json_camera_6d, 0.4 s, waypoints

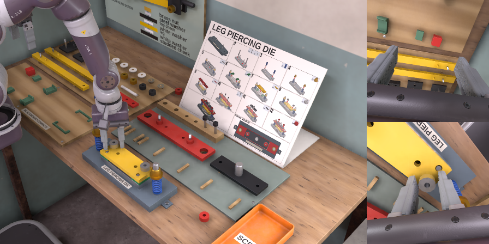R -195 59 1350, 0 80 61, -99 9 -12, 35. L -544 -279 1640, 1 79 62, -71 -43 56, 94. Base. Camera 934, 0 -79 -61
{"right": {"position": [-0.195, 0.059, 1.350], "rotation": [0.153, 0.599, -0.786, -0.988, 0.092, -0.122], "gripper": 0.035}, "left": {"position": [-0.544, -0.279, 1.640], "rotation": [-0.705, 0.441, -0.556, -0.710, -0.429, 0.559], "gripper": 0.094}, "base": [0.000, 0.000, 0.000]}

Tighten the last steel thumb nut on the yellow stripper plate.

{"right": {"position": [-0.195, 0.059, 1.350], "rotation": [0.841, 0.329, -0.430, -0.541, 0.510, -0.669], "gripper": 0.035}, "left": {"position": [-0.544, -0.279, 1.640], "rotation": [-0.705, 0.441, -0.556, -0.710, -0.428, 0.559], "gripper": 0.094}, "base": [0.000, 0.000, 0.000]}
